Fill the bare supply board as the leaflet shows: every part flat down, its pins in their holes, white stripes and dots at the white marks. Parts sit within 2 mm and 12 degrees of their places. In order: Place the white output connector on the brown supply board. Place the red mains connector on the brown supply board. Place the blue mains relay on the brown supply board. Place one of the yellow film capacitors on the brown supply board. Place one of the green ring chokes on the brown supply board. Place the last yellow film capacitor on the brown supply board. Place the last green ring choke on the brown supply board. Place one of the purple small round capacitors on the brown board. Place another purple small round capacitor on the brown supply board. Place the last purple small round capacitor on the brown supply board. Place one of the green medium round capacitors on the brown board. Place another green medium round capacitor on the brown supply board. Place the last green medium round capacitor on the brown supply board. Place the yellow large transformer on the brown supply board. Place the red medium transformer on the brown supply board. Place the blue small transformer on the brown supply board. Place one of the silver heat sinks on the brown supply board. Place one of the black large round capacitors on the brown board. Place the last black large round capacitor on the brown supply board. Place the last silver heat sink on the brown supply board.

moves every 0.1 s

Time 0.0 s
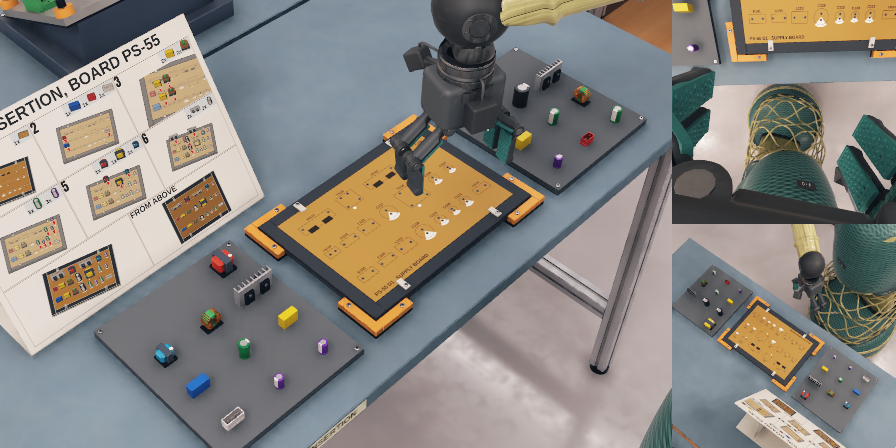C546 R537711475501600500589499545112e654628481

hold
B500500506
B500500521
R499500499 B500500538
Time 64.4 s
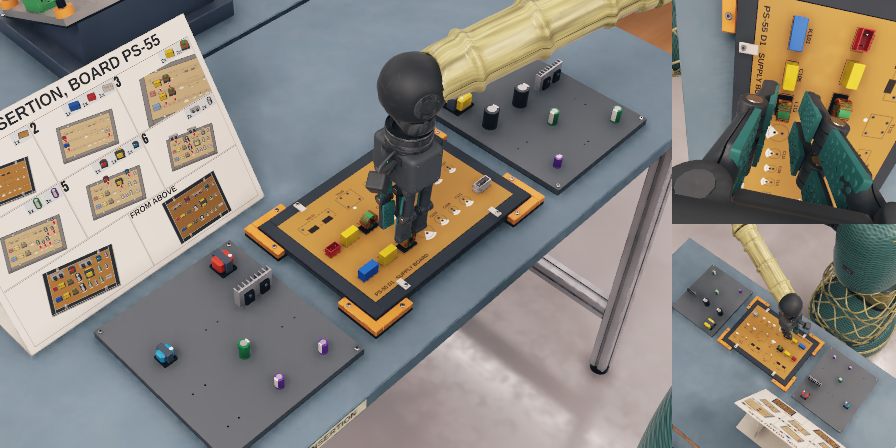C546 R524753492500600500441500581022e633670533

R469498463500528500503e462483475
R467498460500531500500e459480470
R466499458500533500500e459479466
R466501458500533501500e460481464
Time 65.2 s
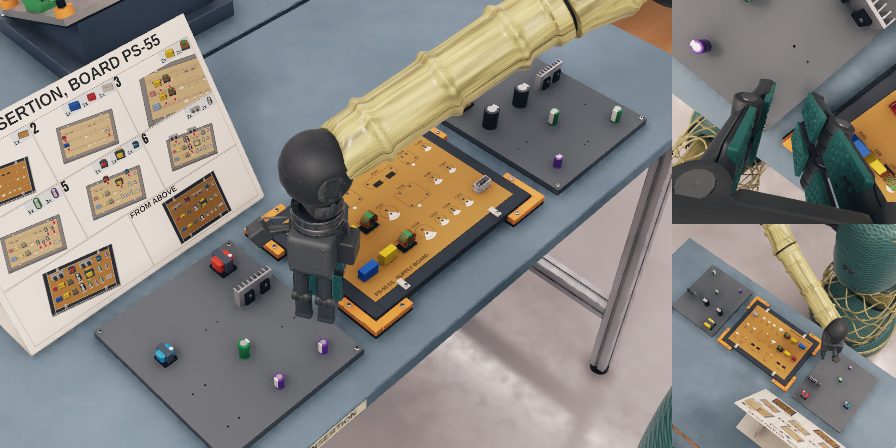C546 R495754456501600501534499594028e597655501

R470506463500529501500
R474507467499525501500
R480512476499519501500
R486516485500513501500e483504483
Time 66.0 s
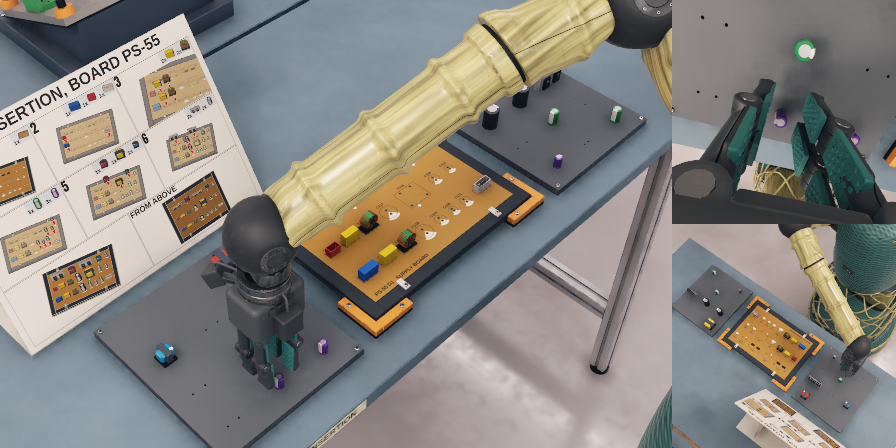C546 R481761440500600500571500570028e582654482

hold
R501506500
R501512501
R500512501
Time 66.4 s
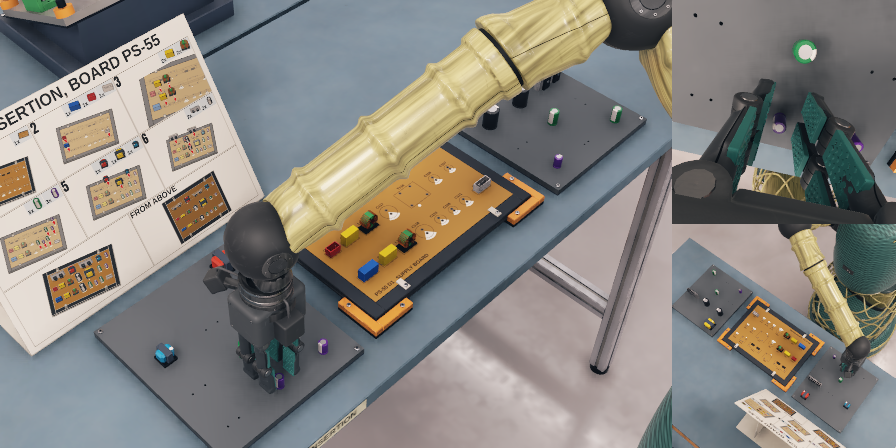C546 R481765440500600500571500570028e581655482

R500508500
R501504499
hold
R500500500
R500500500500500499472
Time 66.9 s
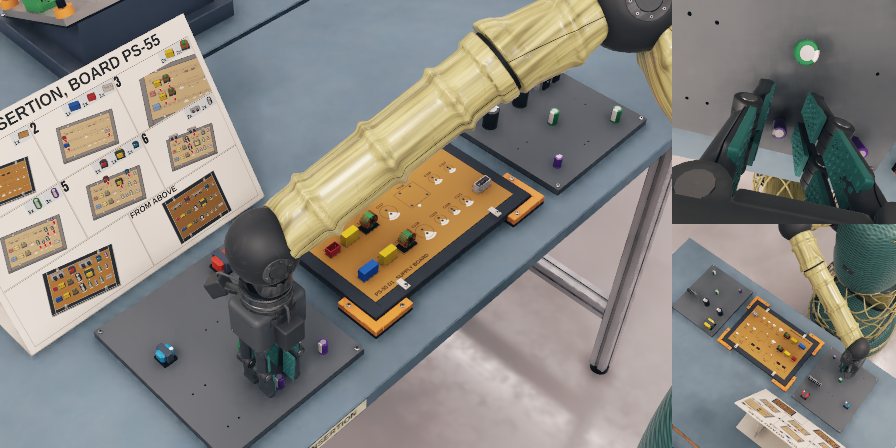C546 R481766440500600500571500570028e580655482

R500500500
hold
hold
hold
hold
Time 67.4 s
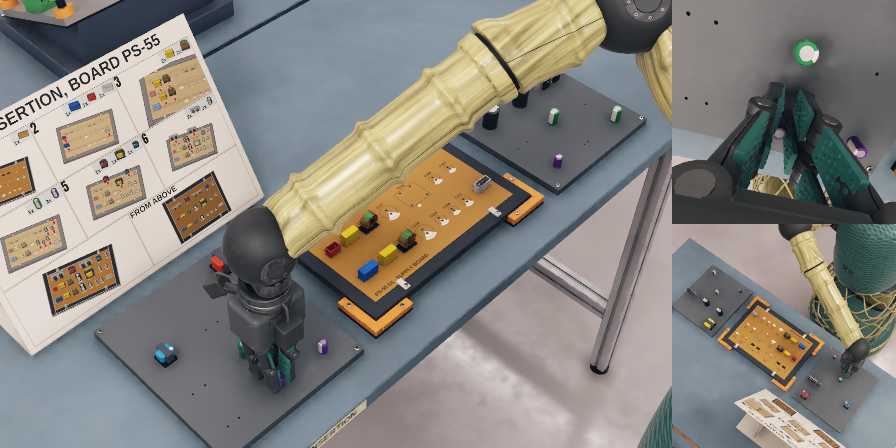C546 R481766440501600500571499570012e580655482

R500494500
R501487501500499500500e506497504
R506479506500496501500e513495510
R512476514500492500500
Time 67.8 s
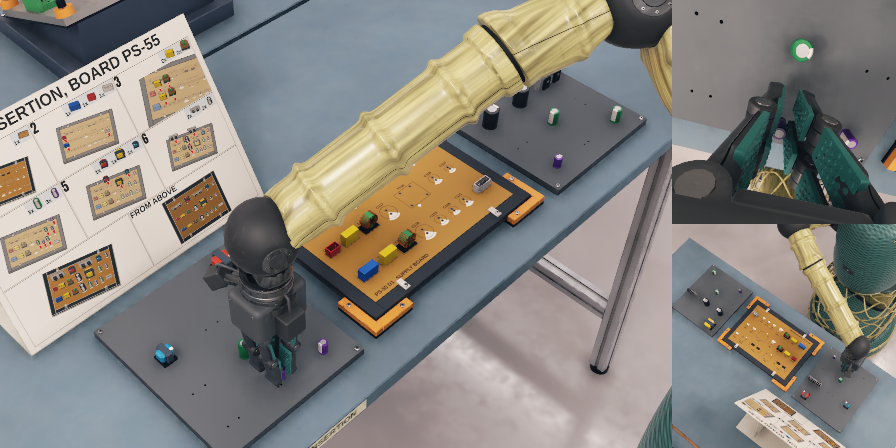C546 R482761441500600500569499572012e583654484

R520481524500485500500
R527491532500480500500e529501536
R533496539500476499500e535506544
R537496544500473499500e540508545
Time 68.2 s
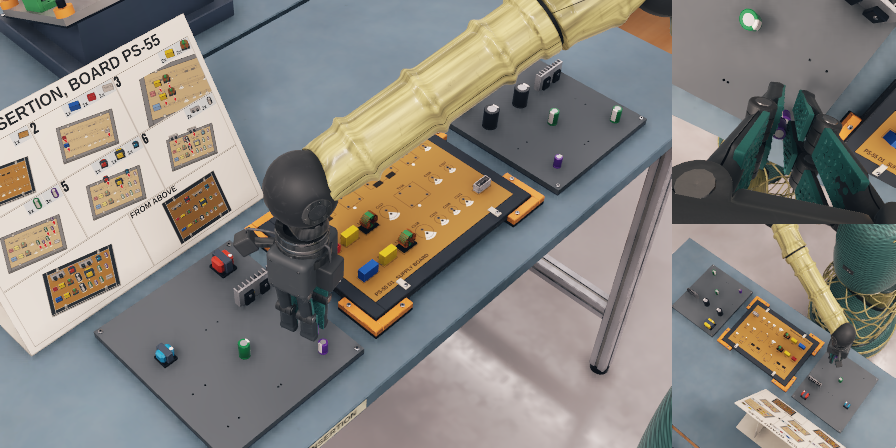C546 R494756455500600500545500589012e596654499

R539496544500472499500e543510544
R539496545500472499500e544512542
R538496546500472499500e546514540
R538496545501472499500e547517537
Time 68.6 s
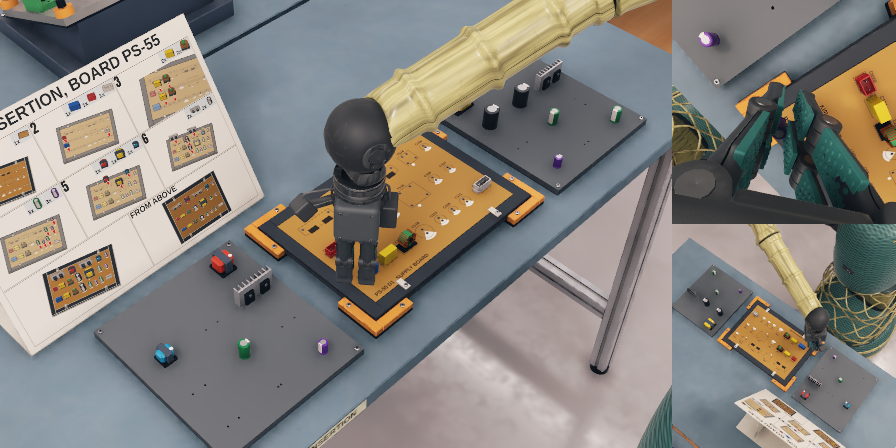C546 R511754474500600499504501600012e617659518

R539497545501472499500e547518534
R539499545500472499500e548519532
R539500545500472499500e548521529
R538501544501472499500e547523525
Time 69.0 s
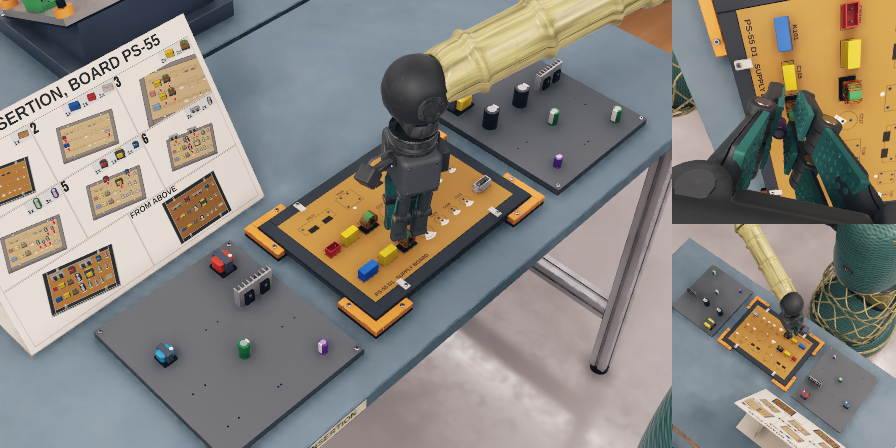C546 R528753494500600499462501592012e639668533

R534505540501474499500e543522521
R530511535500478499500e537522518
R522517526500484499500e526518513
R514518518501489500500e515515509
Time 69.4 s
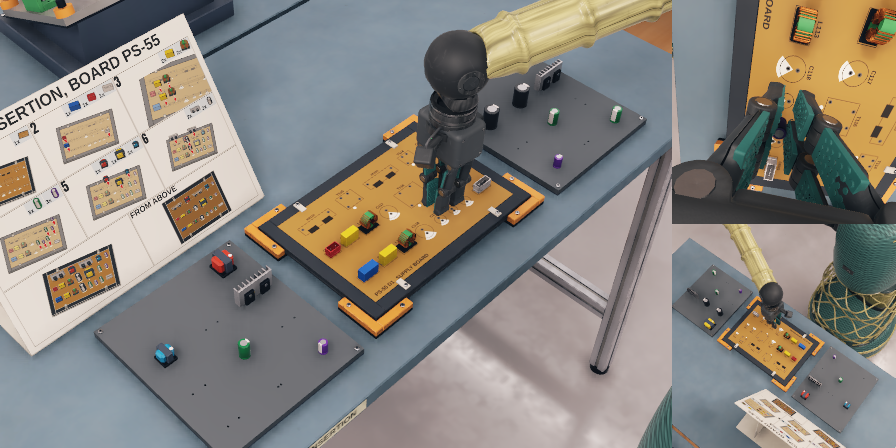C546 R541758510500600499433501575012e655677541

R507514508501494500500
R502507502
hold
R499500499
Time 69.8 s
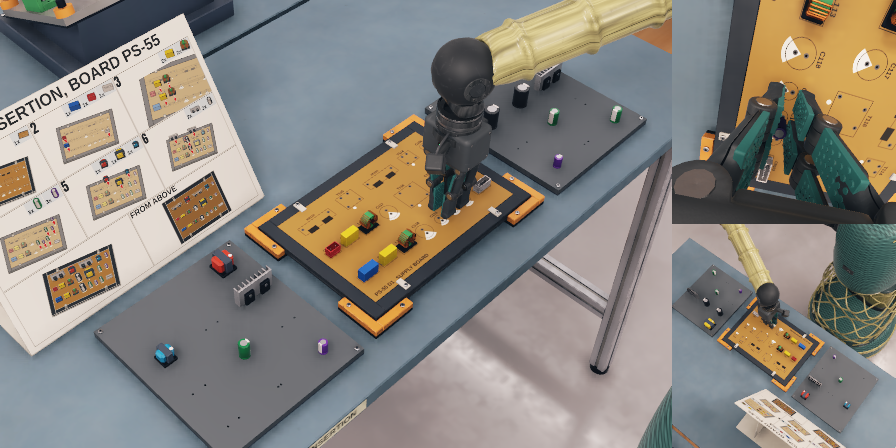C546 R543762512500600500429500571012e657680542

hold
hold
R500502500
R499503500
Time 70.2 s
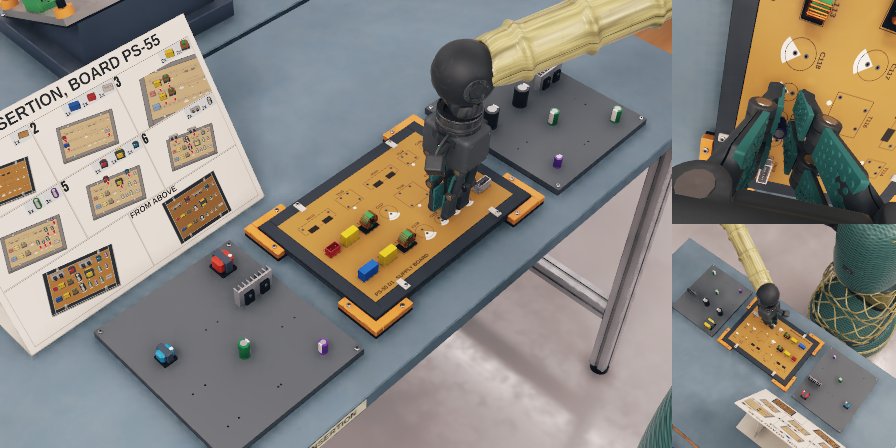C546 R543762512500600500430500571012e657680542

R499503500
R500503500
hold
hold
hold
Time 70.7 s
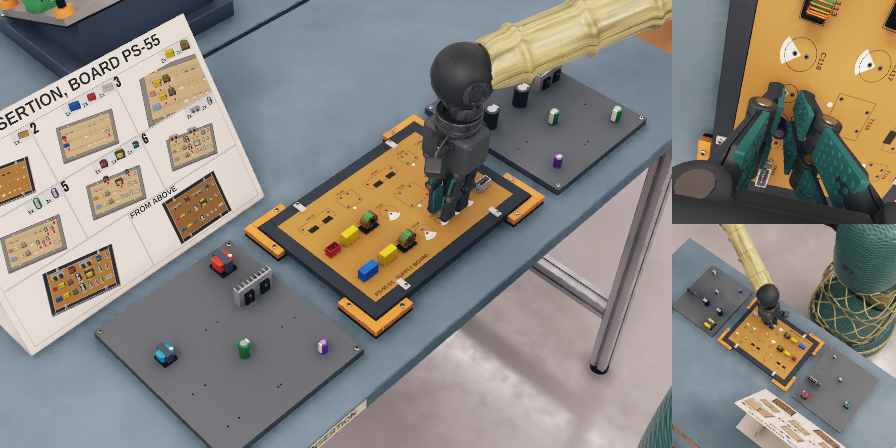C546 R543763512500600500430500571012e656680542

R500501499
R500503499
R499505500
hold
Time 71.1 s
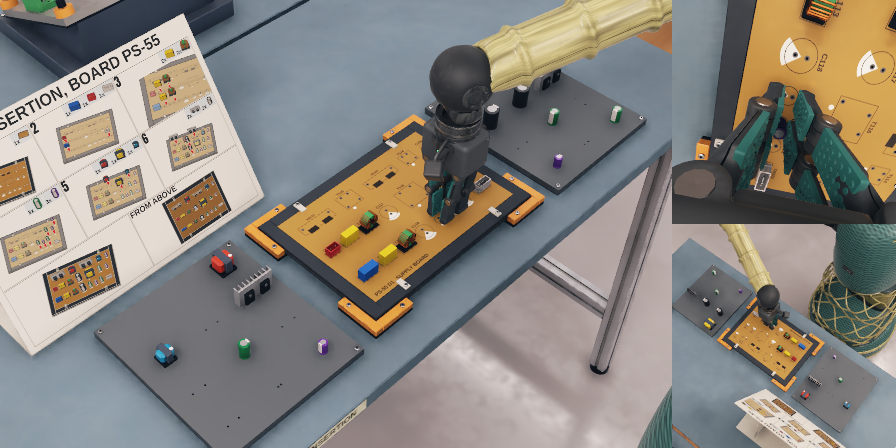C546 R543764512500600500430500571012e656681542

R500501500
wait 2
R500501500500500500510
R500501500500500500508
hold
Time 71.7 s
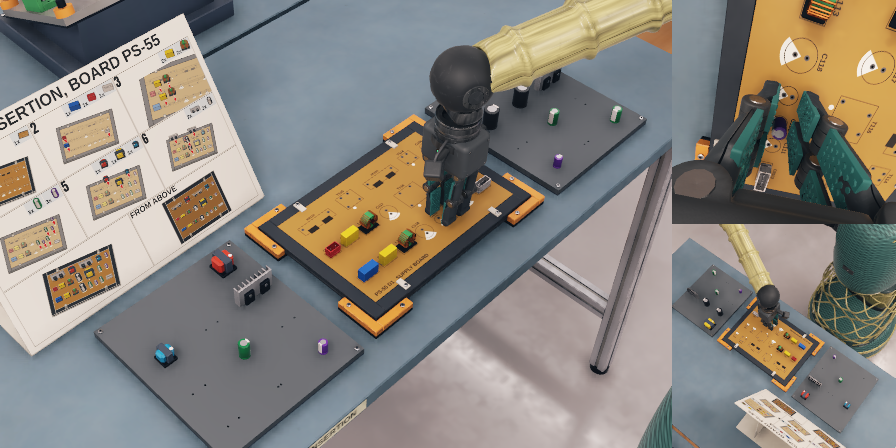C546 R543765512500600500429500571022e656681543

hold
hold
hold
R500497500
R500492500
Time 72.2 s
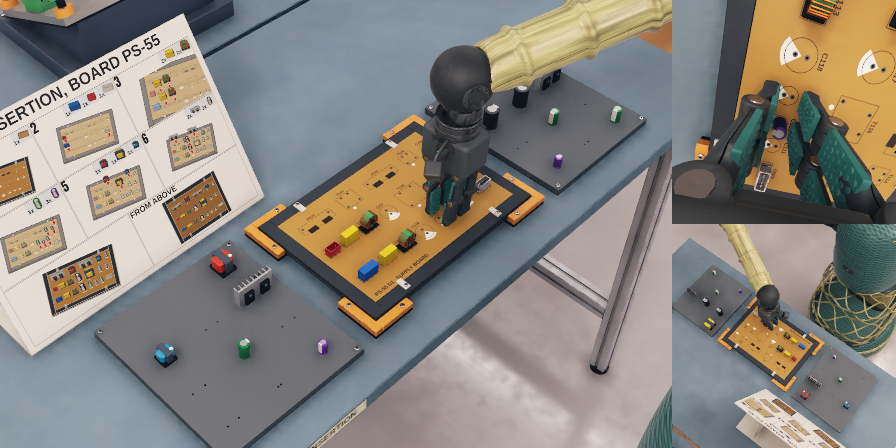C546 R543764512500600500429500571020e656681542

R500487499
R499483498500501500500e500495497
R495481494500505499500e496492496
R489483487500510499500
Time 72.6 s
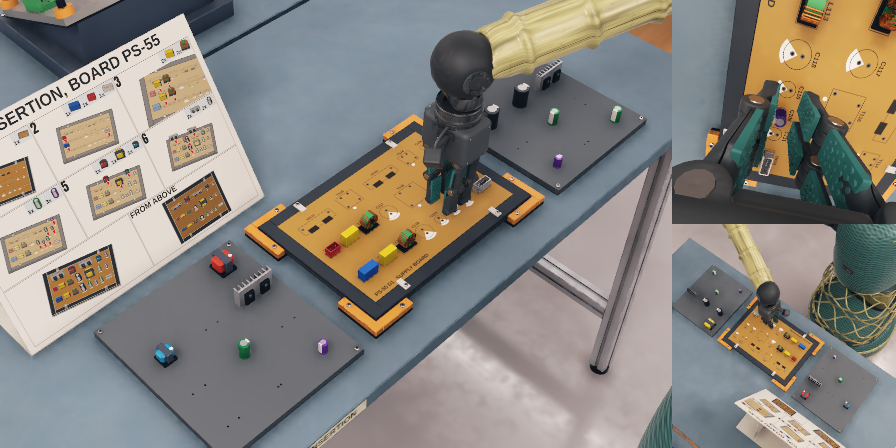C546 R542757511501600500432500573020e656678541

R481488477500517500500
R475494469500523500503e469481485
R469496463500528500500e461480481
R466497459500531500500e457477477
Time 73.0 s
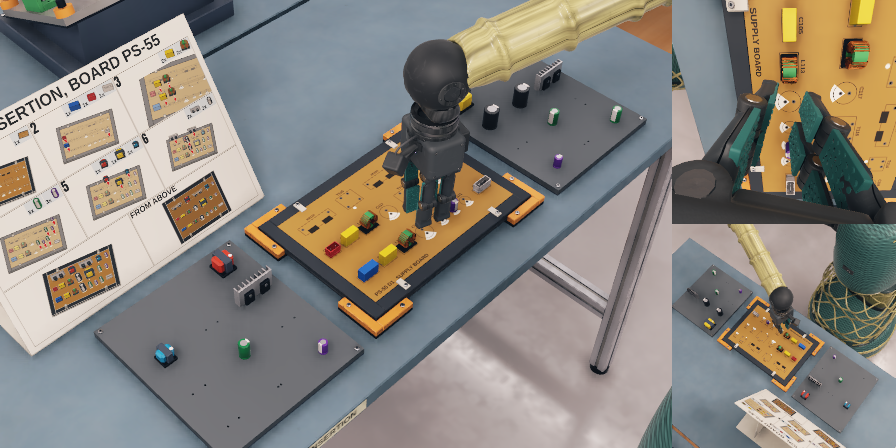C546 R532754499501600500460500592023e643669534

R465498457500532501500e456476473
R465499457500532501504e456477470
R466501457500533500500e456479467
R465502458500533501500e457480464
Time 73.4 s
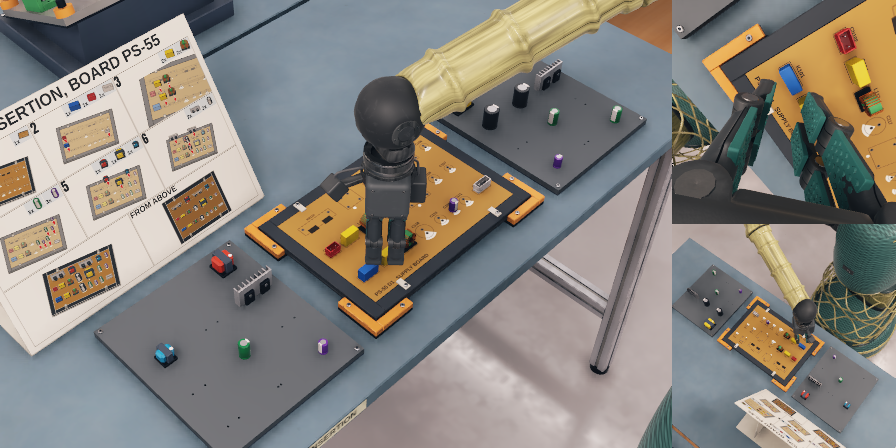C546 R516754480501600501509499600027e622659520

R465503457499532501500e458482462
R466504458499532501500e460484460
R469505462500530501500e463487461
R473506467500525501500e469491466
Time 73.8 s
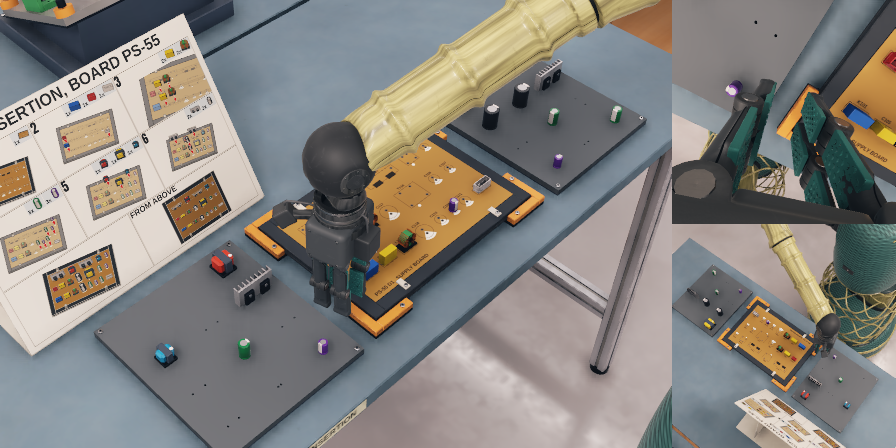C546 R502756462501600500554499584027e604652503

R480510475500519501500e475496474
R487515484500513500500
R493513493499506501500
R498507498
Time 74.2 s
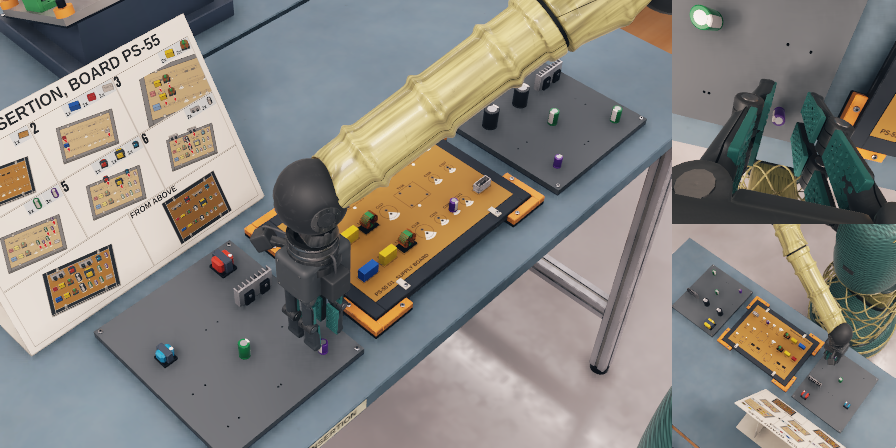C546 R495761454501600500571499571027e595651494

hold
R500500500500500500500
hold
hold
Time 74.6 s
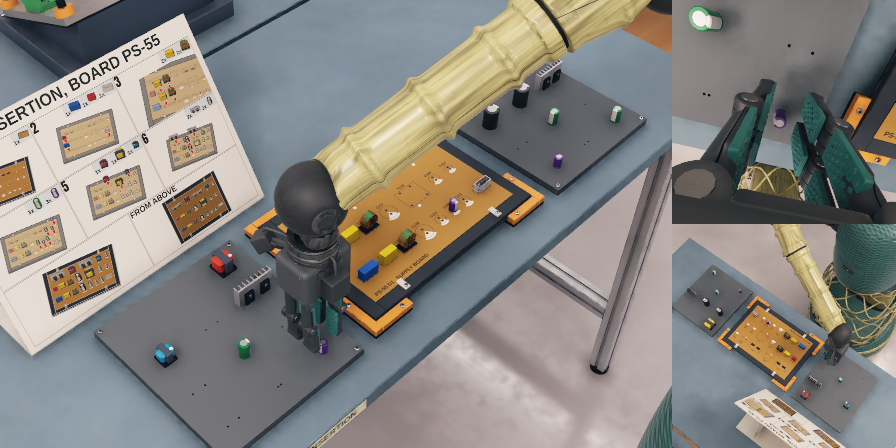C546 R495761454501600500571500571027e595651494

R501506500
R501512500
R500512500
R500508500
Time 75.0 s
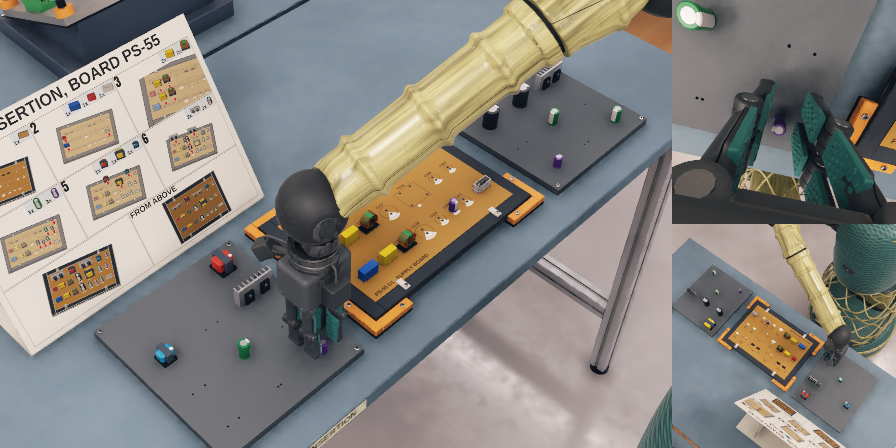C546 R495765454501600500571500571027e594652494

hold
R500501500
R500500500500500500473
hold
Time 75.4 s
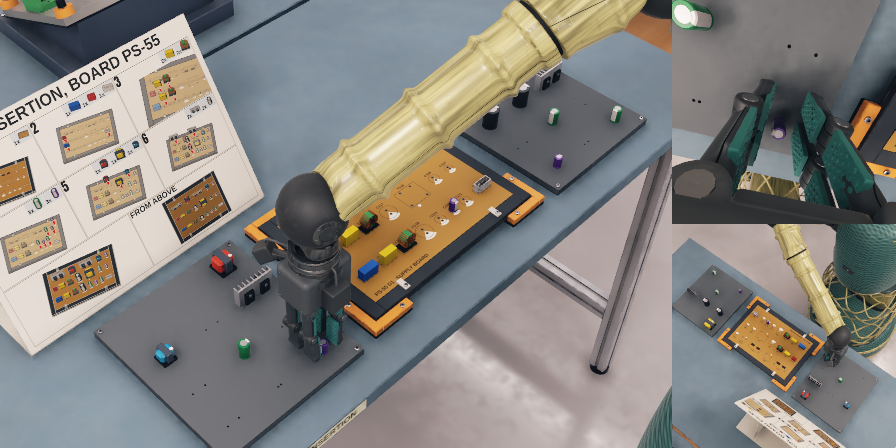C546 R495766454501600500571500571027e593653494

hold
hold
hold
hold
R500494500
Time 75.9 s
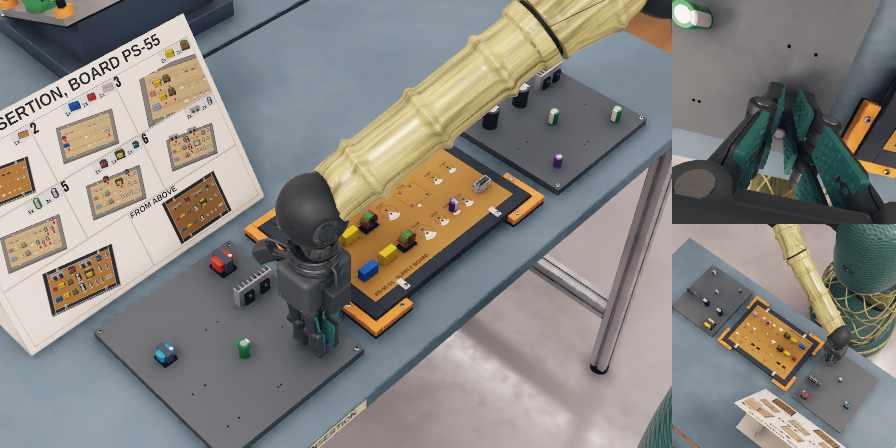C546 R495766454501600500571500571012e593653494

R501488501500499500500e505497502
R504483507500496500500e511498508
R509482515500492500500e517499515
R516483526500486500500e525502524
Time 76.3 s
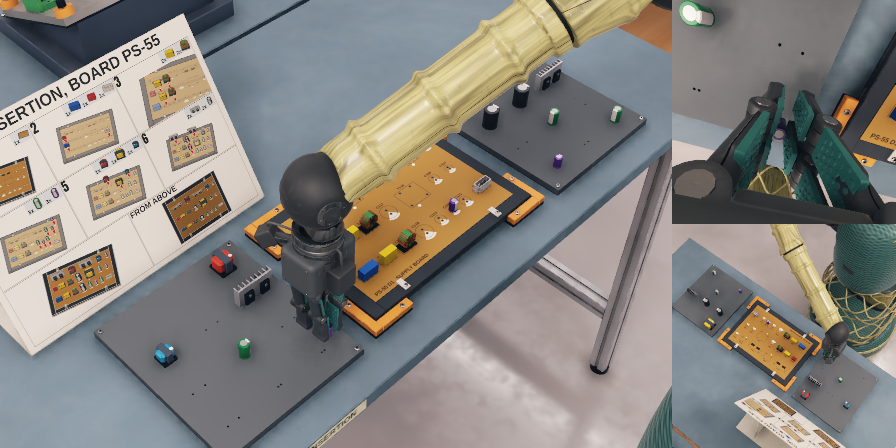C546 R497760457500600500566500575012e598651498

R522485536500480500500e532506532
R526489544500475500500e537511538
R529493549500473499500e539515539
R529494550500473499500e540517538
